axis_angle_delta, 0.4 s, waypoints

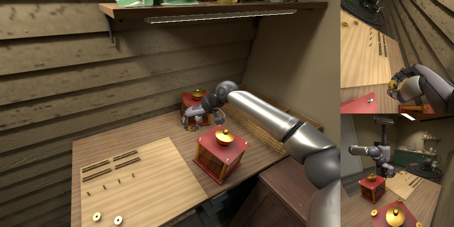R 580 -97 176, 0 0 -100, 38 92 0, 16, tips 13 25 104, 20 54 105, 6 53 105, -8 36 47. Base. Camera 138 -4 594, 79 -2 -61, -2 -100 0

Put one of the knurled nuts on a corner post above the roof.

position: 3.7 -10.8 1.2; rotation: 0.01 0.01 -1.00 8.0; gripper: 0.1; thumb: 0.2 1.6 -0.4; index: -0.1 -0.8 -0.2; middle: 0.0 -0.8 -0.3; ring: 0.0 0.0 0.0
base: 0.0 0.0 0.0
